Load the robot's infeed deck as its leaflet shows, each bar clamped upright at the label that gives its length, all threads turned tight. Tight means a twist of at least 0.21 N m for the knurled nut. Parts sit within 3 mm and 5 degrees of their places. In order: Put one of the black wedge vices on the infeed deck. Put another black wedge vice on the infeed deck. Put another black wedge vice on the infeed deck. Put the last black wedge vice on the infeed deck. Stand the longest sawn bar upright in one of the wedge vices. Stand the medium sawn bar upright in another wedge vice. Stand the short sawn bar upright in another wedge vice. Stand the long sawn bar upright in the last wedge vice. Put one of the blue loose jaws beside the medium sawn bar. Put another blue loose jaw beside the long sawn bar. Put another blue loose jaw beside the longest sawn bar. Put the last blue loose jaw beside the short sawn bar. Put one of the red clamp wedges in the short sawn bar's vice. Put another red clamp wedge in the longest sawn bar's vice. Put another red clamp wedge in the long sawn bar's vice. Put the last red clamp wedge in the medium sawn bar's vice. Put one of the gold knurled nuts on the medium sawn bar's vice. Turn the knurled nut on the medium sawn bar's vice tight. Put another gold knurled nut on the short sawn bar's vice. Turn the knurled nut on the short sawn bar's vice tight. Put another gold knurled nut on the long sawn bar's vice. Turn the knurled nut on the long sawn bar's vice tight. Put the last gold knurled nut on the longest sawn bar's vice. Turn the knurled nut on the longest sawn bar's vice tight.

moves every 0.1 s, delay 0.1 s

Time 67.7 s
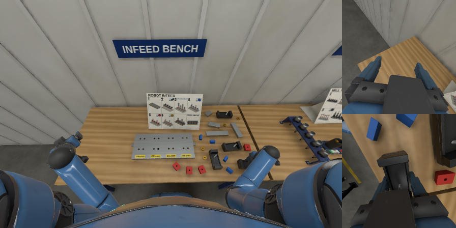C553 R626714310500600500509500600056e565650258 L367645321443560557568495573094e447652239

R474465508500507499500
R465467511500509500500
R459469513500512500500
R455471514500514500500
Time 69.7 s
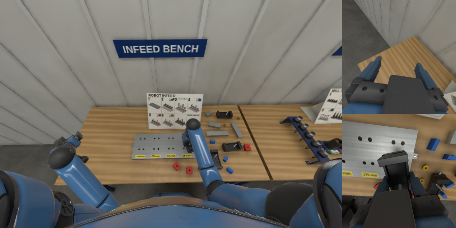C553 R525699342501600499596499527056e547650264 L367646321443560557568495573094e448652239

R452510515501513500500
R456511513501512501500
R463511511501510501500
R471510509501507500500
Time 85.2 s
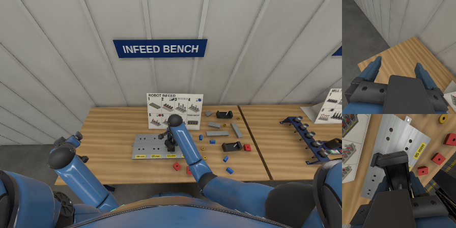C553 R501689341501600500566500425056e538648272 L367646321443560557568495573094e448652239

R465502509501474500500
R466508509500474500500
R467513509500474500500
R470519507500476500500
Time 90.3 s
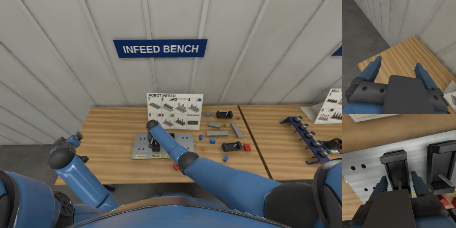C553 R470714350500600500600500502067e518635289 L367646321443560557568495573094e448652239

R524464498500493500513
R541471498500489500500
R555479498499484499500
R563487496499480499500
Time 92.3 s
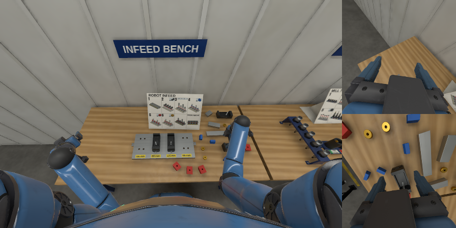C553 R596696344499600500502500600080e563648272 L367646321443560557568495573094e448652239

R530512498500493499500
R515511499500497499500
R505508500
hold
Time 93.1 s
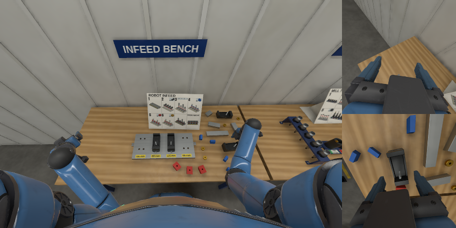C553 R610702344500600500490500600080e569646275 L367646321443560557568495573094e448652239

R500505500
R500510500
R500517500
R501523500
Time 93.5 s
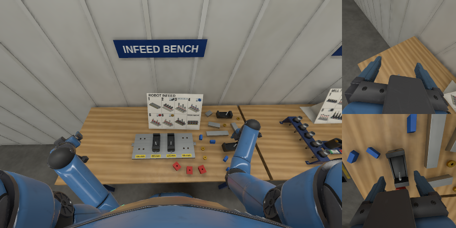C553 R610705344500600500490500600080e569646275 L367646321443560557568495573094e448652239

R501527500
R500527500
R500524500
R500519500
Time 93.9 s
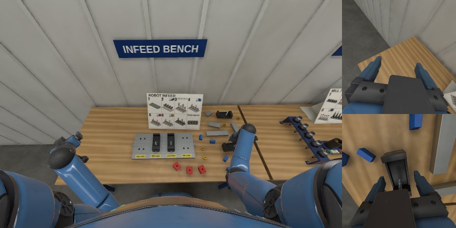C553 R610717344500600499490501600080e569646276 L367646321443560557568495573094e448652239

R500512500
R500506500
hold
hold
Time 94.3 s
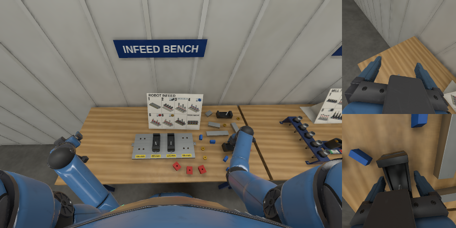C553 R611722344500600500490500600080e570645277 L367646321443560557568495573094e448652239

R500500499500499500460
R500500499500499500460
R500500500500500500460
hold
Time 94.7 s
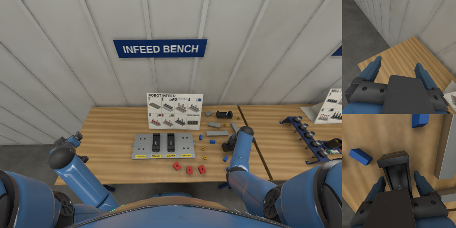C553 R611722344500600500489500599080e570645277 L367646321443560557568495573094e448652239

R500499500
R500499500500500500460
R500500500500500500460
R500500500500500500490
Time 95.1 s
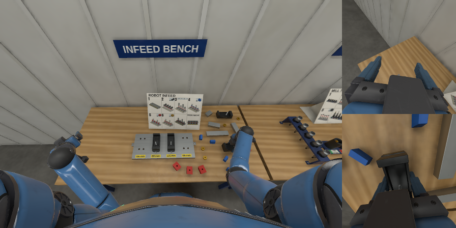C553 R611722344500600500490500599056e570645277 L367646321443560557568495573094e448652239

R500500500500500500490
R500500500500500500490
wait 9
R500498500
R500494500
R500489500
R499481500
R498473501501501500500
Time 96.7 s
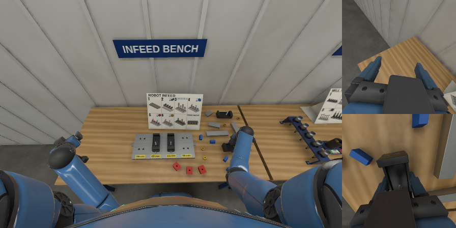C553 R610721343500600499490501599056e569645276 L367646321443560557568495573094e447652239

R492464500501504500500
R485462500500507500500
R475464502500512500500
R467467503500517500500
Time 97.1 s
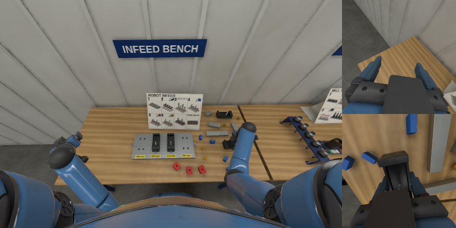C553 R607709344500600500495500600056e567647274 L367645321443560557568495573094e448652239

R461469503500521500500
R457472504500523500500
R455478503500524500500
R455482503500525500500
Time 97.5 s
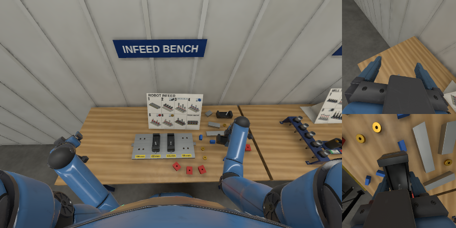C553 R591698345500600500526500597056e561648271 L367646321443560557568495573094e448652239

R455487503500525500500
R456489504500525500500
R456493504500526500500
R455495503501526500500
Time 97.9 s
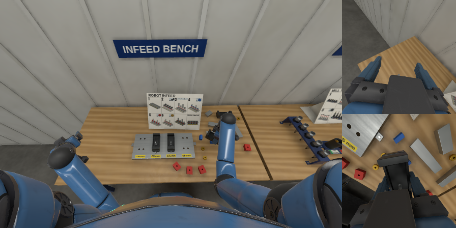C553 R572694347501600499560500580056e556649270 L367646321443560557568495573094e448652239

R454498503501526500500
R454500503500526500500
R454505503500525500500
R455509503501524500500
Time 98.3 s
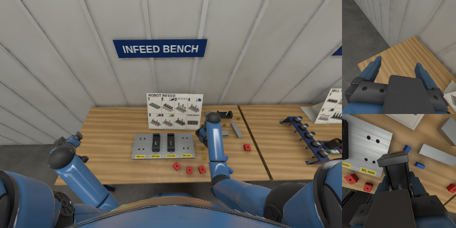C553 R552695348501600499587500549056e551649270 L367646321443560557568495573094e448652239

R457514503501523500500
R459518504501521500500
R465520503501518500500
R473520502501514500500
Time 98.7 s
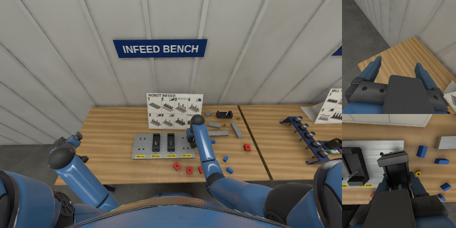C553 R534703350501600499599499516056e547649271 L367646321443560557568495573094e448652239

R484517501500508500500
R492512500500504500500
R497505500
R499500499
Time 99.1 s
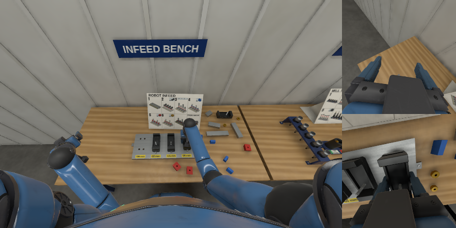C553 R526713350502600499600498502056e545648273 L367646321443560557568495573094e448652239

hold
hold
R500495500
hold
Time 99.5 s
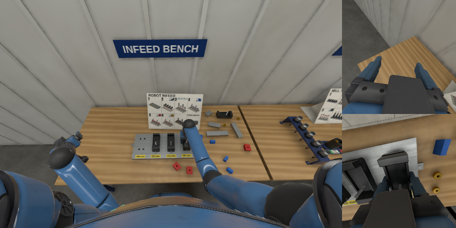C553 R525714350502600499600498502056e544648273 L367646321443560557568495573094e448652239

hold
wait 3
R499494498
R499493497
hold
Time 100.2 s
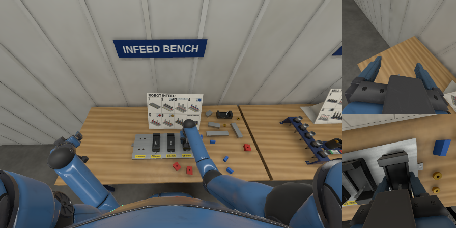C553 R525714350502600499600498502056e544648273 L367646321443560557568495573094e448652239

hold
hold
R499496500
R499497500501500501500
R499498500
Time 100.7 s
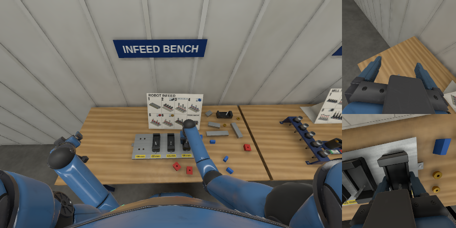C553 R525714350502600499600498502056e544648273 L367646321443560557568495573094e448652239

R499499499501500500500
R499500499
R500500499
R500501499
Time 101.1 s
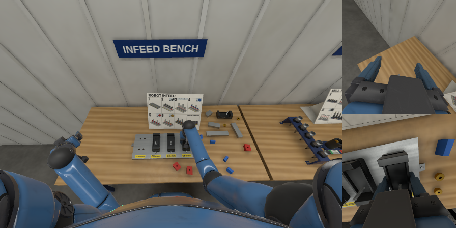C553 R525716350501600501600499502056e545648273 L367646321443560557568495573094e448652239

R500502498
R500501498
R499500498
R499499498
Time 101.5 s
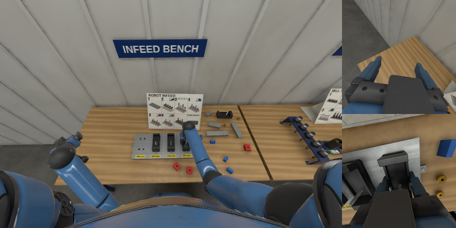C553 R525719350501600501600499502056e545648273 L367646321443560557568495573094e448652238

R500494498
hold
hold
hold
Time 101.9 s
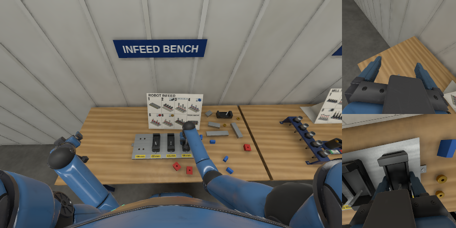C553 R525719351501600501600499502056e544648273 L367646321443560557568495573094e448652239

hold
hold
R499499498500500500511
hold
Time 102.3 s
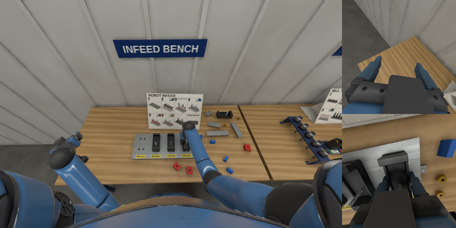C553 R525719350501600501600499502056e544648273 L367646321443560557568495573094e448652239

hold
hold
hold
hold
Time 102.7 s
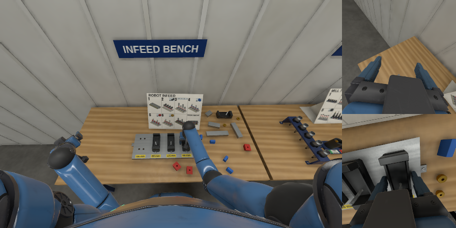C553 R525719351501600501600499502067e545648274 L367646321443560557568495573094e448652239

R501501500
hold
hold
hold
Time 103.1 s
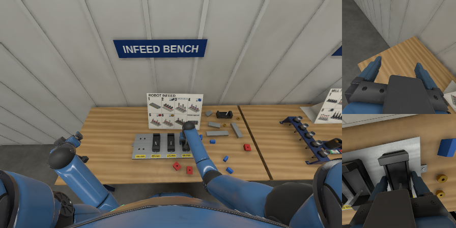C553 R525719351501600501600499502067e544648274 L367646321443560557568495573094e448652239

hold
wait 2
R500500501
hold
R500500500
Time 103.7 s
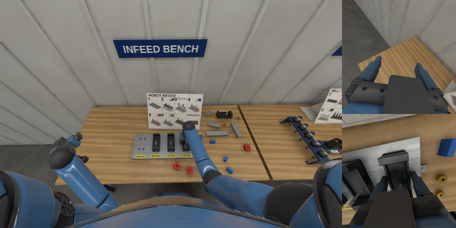C553 R525719351501600501600499502067e545648274 L367646321443560557568495573094e448652239

hold
hold
R500496500
R500490500
R501478499
